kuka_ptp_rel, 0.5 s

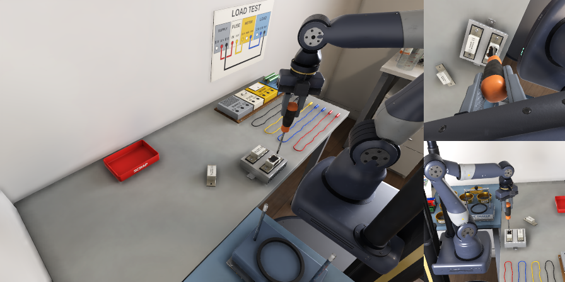R joints -22 -9 109 0 79 74, 283 89 246, 0 0 -100, -79 -61 0, 29. Torso joints 451. Base. Camera 51 693 637, 50 -57 -65, -72 -69 5

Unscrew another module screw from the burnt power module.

PTP_REL {A1 3.56, A2 -0.96, A3 0.67, A4 0.69, A5 0.07, A6 52.25}
GRIP(0.0)
